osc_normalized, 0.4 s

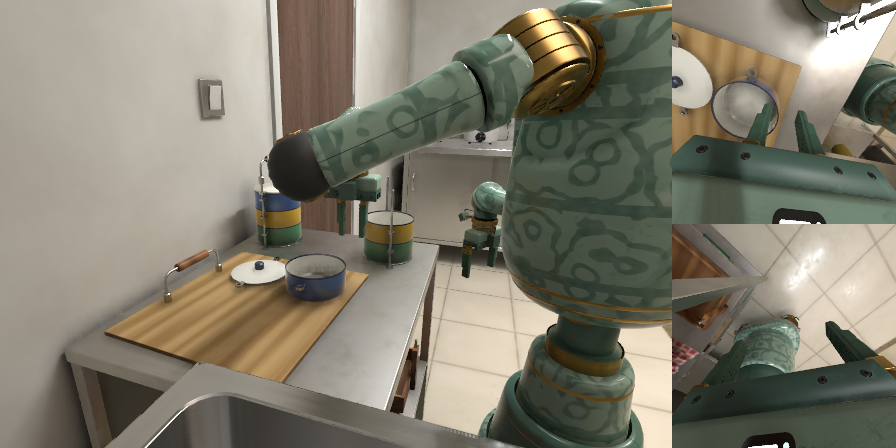R 362 -196 773, 0 0 -100, 0 -100 0, 110. L 386 254 973, 0 0 -100, -82 -57 0, 33. Base. Camera -239 749 1251, 77 -56 -31, -59 -81 0

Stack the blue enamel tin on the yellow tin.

[0.000, 0.000, 0.000, 0.000, 0.000, 0.000, -1.00, -0.162, 0.233, -0.183, -0.005, -0.008, -0.035, 0.40, 0.000, 0.000, 0.000]
